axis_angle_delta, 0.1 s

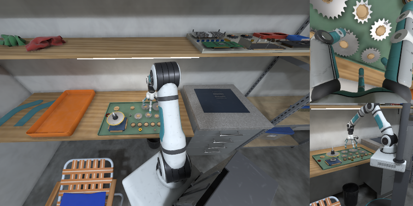R 562 -238 97, 0 1 -100, 88 48 0, 122, tips 0 -69 147, 110 -35 132, 40 56 147, -41 56 147, -110 -36 132. Base. Camera 8 138 781, 57 -42 -71, -59 -81 0

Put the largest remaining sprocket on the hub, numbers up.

position: -0.5 -4.6 -1.6; rotation: -0.08 -0.01 1.00 8.0; gripper: 12.2; thumb: 0.0 0.0 0.0; index: 0.3 -0.1 -0.4; middle: 0.0 0.0 0.0; ring: 0.0 0.0 0.0; little: -0.4 -0.1 -0.4
base: 0.0 0.0 0.0
